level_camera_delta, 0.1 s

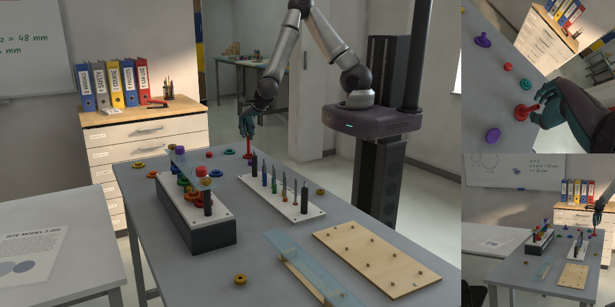R 54 435 1431, 0 100 1, -56 -1 83, 25, tips 15 27 124, 21 67 125, 4 67 125, -13 68 122, -27 69 109. Base. Camera 532, -1 34 94, 100 4 0

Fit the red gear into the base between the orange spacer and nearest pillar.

R500531500500500500501t500500500i500500501m500499500r500500500 B500500500
